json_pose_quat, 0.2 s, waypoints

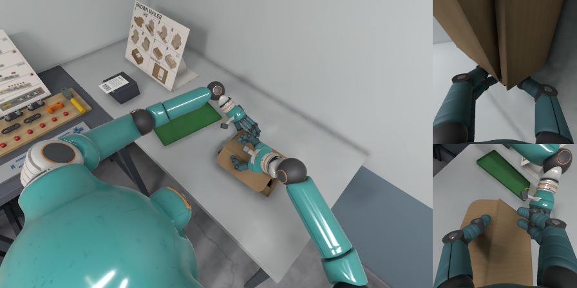R 461 8 133, 22 81 -54, 84 13 53, 45, tips 0 -34 146, 12 29 147, -12 29 146. L 611 38 42, 10 -77 -63, 10 64 -76, 19, tips 0 19 145, 12 -18 147, -12 -18 147. Base. Camera 58 -219 759, 47 38 -80, 65 -76 2
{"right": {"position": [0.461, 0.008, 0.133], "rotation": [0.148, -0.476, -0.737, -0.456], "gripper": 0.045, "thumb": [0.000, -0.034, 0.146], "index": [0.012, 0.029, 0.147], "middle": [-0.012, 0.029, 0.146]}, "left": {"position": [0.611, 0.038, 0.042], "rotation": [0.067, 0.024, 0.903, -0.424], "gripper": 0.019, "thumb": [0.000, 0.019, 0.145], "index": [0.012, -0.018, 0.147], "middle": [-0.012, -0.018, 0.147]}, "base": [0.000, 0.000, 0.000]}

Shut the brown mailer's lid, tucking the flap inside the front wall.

{"right": {"position": [0.465, 0.007, 0.121], "rotation": [0.094, -0.416, -0.743, -0.515], "gripper": 0.039, "thumb": [0.000, -0.029, 0.146], "index": [0.012, 0.027, 0.146], "middle": [-0.012, 0.027, 0.146]}, "left": {"position": [0.612, 0.038, 0.042], "gripper": 0.020, "thumb": [0.000, 0.019, 0.146]}}
